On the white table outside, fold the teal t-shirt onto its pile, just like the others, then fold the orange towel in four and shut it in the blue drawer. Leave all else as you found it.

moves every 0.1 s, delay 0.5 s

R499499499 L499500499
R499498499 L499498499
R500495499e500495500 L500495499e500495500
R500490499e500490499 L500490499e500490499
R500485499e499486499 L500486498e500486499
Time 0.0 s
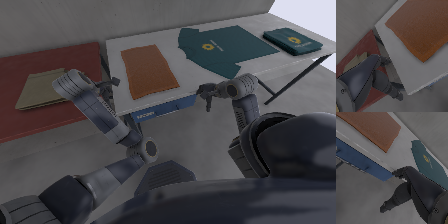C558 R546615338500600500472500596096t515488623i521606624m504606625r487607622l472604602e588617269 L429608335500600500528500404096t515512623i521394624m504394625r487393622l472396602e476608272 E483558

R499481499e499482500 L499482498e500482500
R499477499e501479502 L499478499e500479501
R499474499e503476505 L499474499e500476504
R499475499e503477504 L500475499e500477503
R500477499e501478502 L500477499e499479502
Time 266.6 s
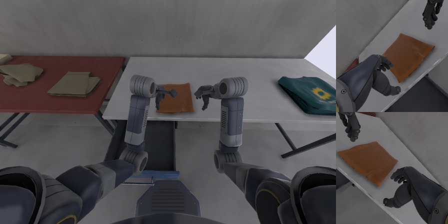C552 R544610353499600505482495598064t515508624i521586625m504587625r488586621l472588609e561621280 L490610354501600505476505403063t515492624i521415625m504414625r487413622l473412609e465619281 E500552

R493510531500498500500 L499510529499499500500
R493510532500499500500 L499510529
R493510532499499500500 L500510528500499500500
R493510531 L500510528500499500500
R494510528500499500500 L499510526
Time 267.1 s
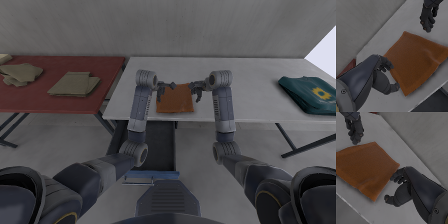C552 R540617371500600502479498598054t515514624i521582625m504583625r488584621l472586609e560616287 L489617371501600502478503403053t515486624i521418625m504417625r487416622l473414609e465615287 E500552

R496509517 L499509516500500500500
R498508505 L500509504
R500507499 L500508498
R500507498 L500508498
R500508499 L500508499
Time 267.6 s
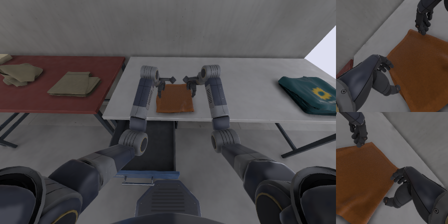C552 R537623389500600500477500597059t515510624i521583625m504584625r488584621l472586609e558608297 L489623387500600500479500402058t515489624i521416625m504417625r487416622l473414609e465607295 E500552

R500509499 L500509499
R500509499 L500509499
R500508499 L499508499
R499508498 L499507499
R499508499 L500508499
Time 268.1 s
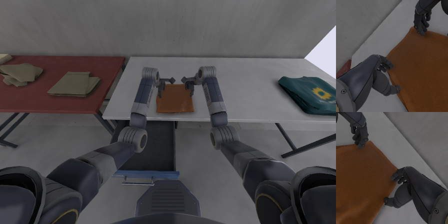C552 R536628393500600500476500597059t515510624i521584625m504584625r488584621l472586609e557606298 L489628392500600500479500402058t515489624i521416625m504417625r487416622l473414609e465605296 E500552

R500509499 L500509498
R500508499 L500508498
Rt500500501 L499505499
R500505499 L499505499m499499501
R500505499 Lt500501501
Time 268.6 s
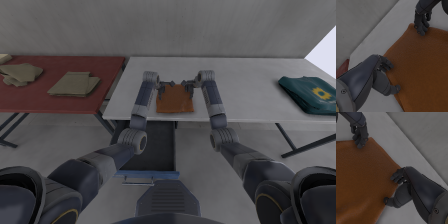C552 R536633393500600500476500597059t515510624i521584625m504584625r488584621l472586609e557608296 L489633392500600500479500402058t515489624i521416625m504417625r487416622l473414609e464607295 E500552

hold
Rt500504500i500496500m500496501r499496500l500495500 Lt500495500i500505500m500504500r500504500l500504500
Ri500495500r500495500l500494500 Lm500505500r500505500l500505500
Rm500495500r500495500l500495500 Li500505500m500505500r500505500l500505500
Rt500504500i500495500m500495500r500495500l500495500 Lt500496500i500505500m500505500r500505500l500505500
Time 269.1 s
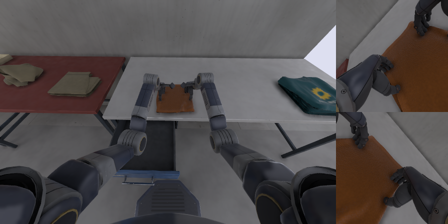C552 R536635394500600501476499597058t515510625i521583625m504583625r488584621l472586609e557609296 L489635392501600501479501402058t515489624i521416625m504417625r487416622l473414609e464608295 E500552

Rt500504500i500495500m500495500r500495500l500494500 Lt500496500i500505500m500505500r500505500l500505500
Rt500505500i500495500m500495500r500495500 Lt500495500i500505500m500505500r500505500l500505500
Ri500495500m500495500r500496500l500495500 Li500505500m500504500r500506500l500505500
Rt500505500i500495500m500495500r500496500l500495500 Lt500495500i500505500m500504500r500506500l500505500
Rt500505500i500495500m500495500r500496500l500495500 Li500505500m500504500r500506500l500505500
Rt500506500i500495500m500495500r500496500l500495500 Lt500495500i500505500m500504500r500506500l500505500
